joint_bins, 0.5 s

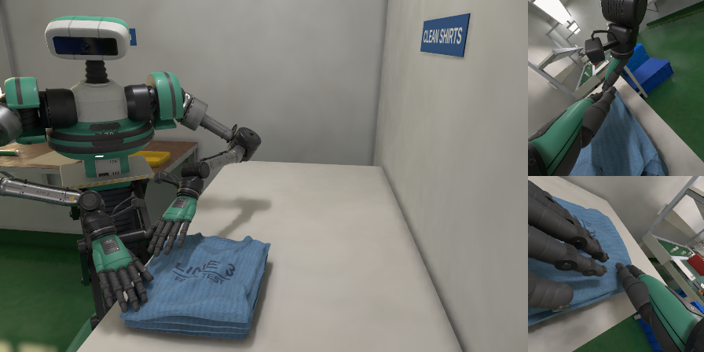R joints 78 35 -97 100 35 -57 77, 533 -42 26, 2 8 -100, 99 12 3, 30, tips 55 104 74, 27 143 96, 4 154 101, -18 145 97, -39 123 86. L joints 35 55 -51 122 43 -45 19, 455 88 67, 15 -15 -98, -74 64 -21, 29, tips 55 -104 74, 27 -142 99, 4 -153 102, -18 -145 98, -40 -123 85. Torso joints 268. Base. Camera 1398 -137 589, -84 44 -32, 47 88 0

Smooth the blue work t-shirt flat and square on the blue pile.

126 127 128 127 126 129 129 78 128 128 128 128 128 128 128 128 128 128 128 128 128 128 128 125 125 125 121 126 135 123 77 128 128 128 128 128 128 128 128 128 128 128 128 128 128 128 128 128 128 128
